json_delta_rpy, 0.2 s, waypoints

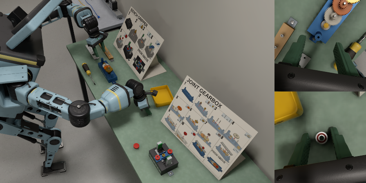R 692 -379 18, 37 -7 -92, -16 -99 1, 38. L 520 77 114, 15 -15 -98, -82 -57 -3, 52. Base. Camera 358 -1254 1184, 20 65 -74, 96 -29 0

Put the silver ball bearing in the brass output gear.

{"right": {"position": {"x": -0.6, "y": -0.3, "z": 0.2}, "rotation": {"roll": 0.0, "pitch": -0.1, "yaw": 0.0}}, "left": {"position": {"x": -11.3, "y": 52.3, "z": -4.8}, "rotation": {"roll": 3.2, "pitch": 2.8, "yaw": -7.4}}}
